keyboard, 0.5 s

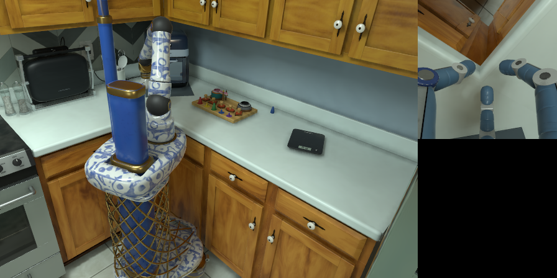R -318 718 1654, 2 100 0, -79 2 62, 35, tips 0 -25 146, 22 13 147, -22 12 146. Base. Camera 795, 2 50 87, 100 -4 0

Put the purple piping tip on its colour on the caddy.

> a108 f4 s13 q2 j1
